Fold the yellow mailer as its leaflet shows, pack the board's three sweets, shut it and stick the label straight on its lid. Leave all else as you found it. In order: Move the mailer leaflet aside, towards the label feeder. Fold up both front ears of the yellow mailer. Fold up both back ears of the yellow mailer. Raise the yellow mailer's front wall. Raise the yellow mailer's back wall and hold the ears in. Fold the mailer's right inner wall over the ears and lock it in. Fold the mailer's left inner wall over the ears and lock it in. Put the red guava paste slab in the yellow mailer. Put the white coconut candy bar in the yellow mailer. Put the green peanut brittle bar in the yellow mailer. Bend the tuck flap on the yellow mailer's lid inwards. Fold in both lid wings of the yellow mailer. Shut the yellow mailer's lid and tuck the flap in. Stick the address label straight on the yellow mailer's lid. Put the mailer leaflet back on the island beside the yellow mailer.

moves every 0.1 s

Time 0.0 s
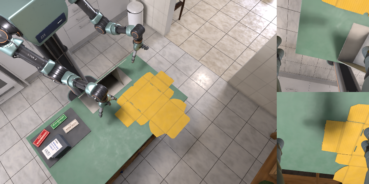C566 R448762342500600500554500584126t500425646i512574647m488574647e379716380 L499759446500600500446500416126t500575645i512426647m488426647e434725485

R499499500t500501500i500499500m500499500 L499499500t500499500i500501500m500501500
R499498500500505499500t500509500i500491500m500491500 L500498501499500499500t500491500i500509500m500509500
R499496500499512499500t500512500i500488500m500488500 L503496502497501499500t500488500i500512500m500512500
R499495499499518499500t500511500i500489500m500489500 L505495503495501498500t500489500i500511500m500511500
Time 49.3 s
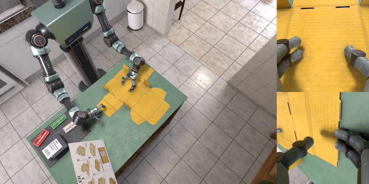C566 R431803351545573551452568444035t500476646i512528648m488528648e354761381 L474806401455565439425509566070t500545645i512457647m488458646e443768490

R504494502511502491500i500491498m500491499
R504491502512502490500i500489498m500489498
R505489503512503489500i500488497m500488497 Lm500498501
R507488505512504489500i500488497m500487497 L499518502
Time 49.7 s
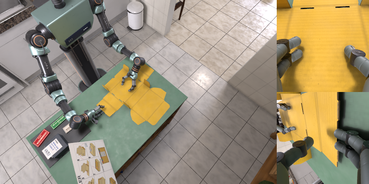C566 R430799350555560559459580456032t500476646i512525647m488526647e351759379 L474806401454565440426509566070t500545646i512457647m488458646e443768490

R511487510510504490500i500489497m500487497
R515485515508503493500 Lm500498501
R516484516505502496500 L499518501500499497500t500499501
R513485512502501499500i500502501m500500503
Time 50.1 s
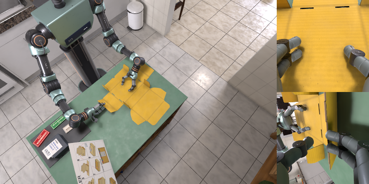C566 R433792354561551561464586464019t500476646i512513644m488512643e348760379 L474806401455565439426509566070t500544646i512457647m488457647e443768490

R503486500498501502500i500506502m500505504
R494488489496501504500i500507502m500506504 L500518502
R492492488i500507502m500507502 Lm500498500
R497497494499500501500m500506501
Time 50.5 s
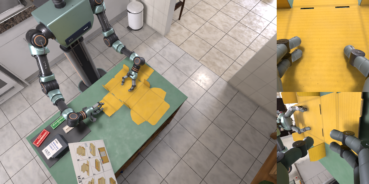C566 R431788352559555558461583461027t500476646i512520646m488519647e346759378 L474806401455565439425509566070t500544646i512457647m488457647e443768490

Rm500505500
Ri500502500 Lt500499500m500498500
hold
hold
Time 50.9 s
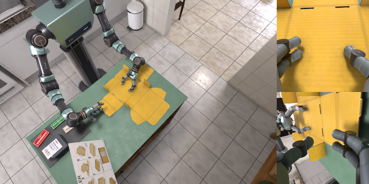C566 R431788352559556558461583461030t500476646i512523646m488523647e346759378 L474806401455565439425510566070t500544645i512457647m488457646e443768489

R503501498
R504502497 Lt500499501
R504502497
hold
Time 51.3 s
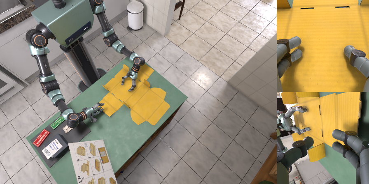C566 R432789351559555558461583461030t500476646i512523646m488523647e347759378 L474806401455565439425510566070t500544645i512457647m488457646e443768490

Lm500497501
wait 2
R503500504498497498500t500491500i500509500m500509500 Lt500499502
R504499510495492493500t500483500i500517500m500517500
R505499516493488489500t500476500i500524500m500524500
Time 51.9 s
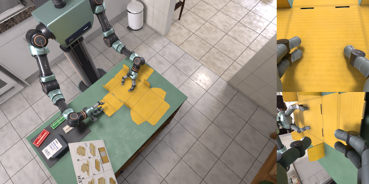C566 R432788353559555559466583456043t500469646i512530647m488530647e347759378 L474806401455565439425510566070t500544646i512457647m488457647e443768490

R505498517492487487500t500479500i500521500m500521500
R505498517492487487500
R505498516492488487500m500506499
R505498517492488486500 Lt500500501
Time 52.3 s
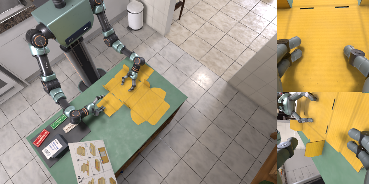C566 R434787360558551564491581442084t500449646i512549647m488550647e347761381 L474806401454565439426509566070t500544646i512457647m488457647e443768489

R504498517492488486500
R504499517493488486500
R504499516493489486500
R504499516493489485500
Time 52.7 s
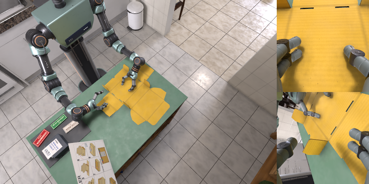C566 R435786368557547568517574435085t500448646i512550647m488550647e347764385 L474806401454565439426509566070t500544646i512457647m488457647e443768489

R504499516492489485500 Lm500497500
R504499516492489485500
R504499517493489485500 Lt500500501
R503500516493490485500 Lt500501500
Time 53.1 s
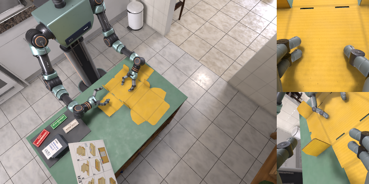C566 R435785375556542572543559432085t500448646i512550647m488550647e347766388 L474806401454565439426509566070t500544646i512457647m488457647e443768489

R503501515493491485500
R503501515493491485500
R502501516493490484500
R502501516493491484500 Lt500500501
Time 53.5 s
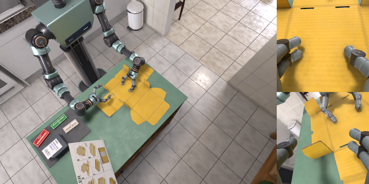C566 R436785382555538575563541434085t500448646i512550647m488550647e347768392 L474806401455565439425510566070t500544645i512457647m488457646e443768489

R503502516493491484500
R503502516493491484500
R502502515493492484500
R502503515493492484500
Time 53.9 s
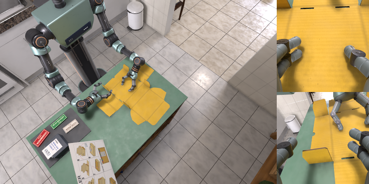C566 R436785389554533578578517439085t500448646i512550647m488550647e347770396 L474806401455565439425510566070t500544645i512457647m488457646e443768489

R501503514493492484500
R502503514493493483500
R502502515493493483500
R501503515494493483500
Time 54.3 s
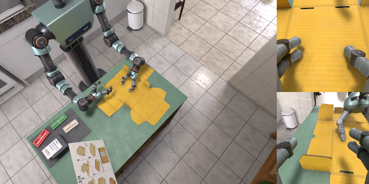C566 R436786395553528580585492447085t500448646i512550647m488550647e346771401 L474806401455565439425510566070t500544645i512457647m488457646e443768489

R501503514494493483500
R501510510495495487500
R501520505
R500529501 Lt500500502
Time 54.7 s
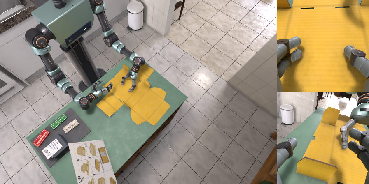C566 R436790400552524582585473455085t500448646i512550647m488550647e347773405 L474806401455565439425510566070t500544645i512457647m488457646e443768489

R500531500
R502523498500500500500
R505511496 Lm500497501
R506503496
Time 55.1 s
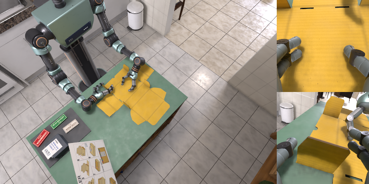C566 R436799400552524582585473455085t500448646i512550647m488550647e349773405 L474806401454565439426509566070t500544646i512457647m488457647e443768489

R504501497
hold
hold
R506496495
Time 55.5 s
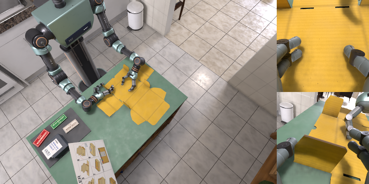C566 R436799399552524582585473455085t500448646i512550647m488550647e350773405 L474806401454565439425509566070t500544646i512457647m488457647e443768489

R511492492500501499500 Lt500501500
R514486489500501497500
R514483488501501496500t500502500
R517481485500502495500t500504500
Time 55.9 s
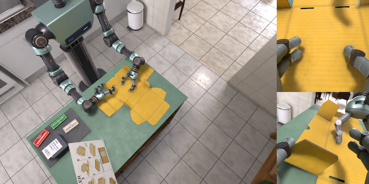C566 R441793396554522582583470453089t500444645i512550647m488550647e353772402 L474806401455565439425510566070t500544645i512457647m488457647e443768490

R521481482500502494500t500506500 Lm500497500
R524484479500502494500t500507500
R525488477500502494500t500508500
R526494477500502494500t500508500
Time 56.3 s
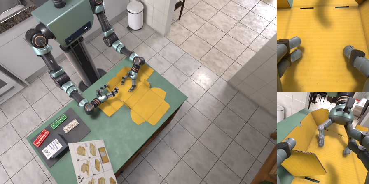C566 R449786388558517580579463451086t500447645i512550647m488550647e359769397 L474806401455565439425510566070t500543645i512457647m488456647e443768490

R527499477500502493500
R525503479499502494500t500506501
R521506482499502495500
R514509488499502497500t500502501
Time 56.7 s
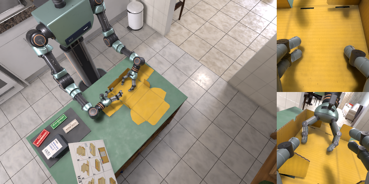C566 R457786381560512579575458449080t500453646i512550647m488550647e368764391 L474806401455565439425510566070t500544645i512457647m488457646e443768490

R506508495 Lm500497500
R495501505499500501500t500499500
R484494514500498504500t500497500 Lt500501502
R476493520500498506500t500496500 Lm500497501
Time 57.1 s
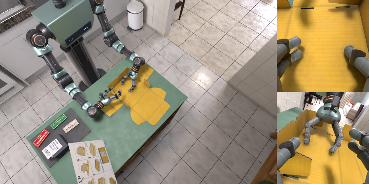C566 R454785384559515579577460450081t500452646i512550647m488550647e366766393 L474806401454565439425509566070t500544645i512457647m488457646e443768489

R475494521500498505500t500495500
R484488514500499503500t500496500
R494479504
R502471497t500499500 Lt500501501
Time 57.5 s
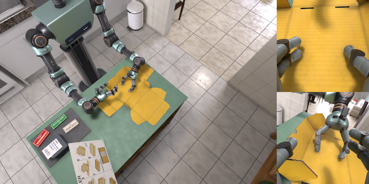C566 R448779389558517579579463451085t500448646i512550647m488550647e357769397 L474806401454565439425509566070t500544646i512457647m488457647e443768489

R506470494501500501500
R517484488504505504500
R528501480506511507500
R534512477508514509500 Lt500501500
